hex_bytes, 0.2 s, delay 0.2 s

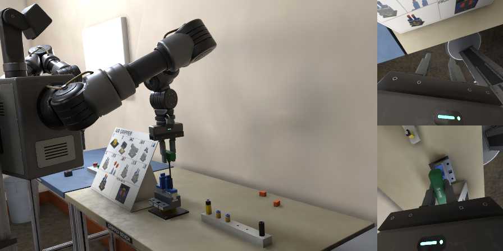R -91 297 1338, 0 100 0, -90 0 -44, 21. L -446 273 1532, 0 100 0, 9 0 -100, 44. Base. Camera 500, -1 14 99, 100 7 0

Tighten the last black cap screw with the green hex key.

8037EE8017F1801D53FFF8008008008008008009A6800800800
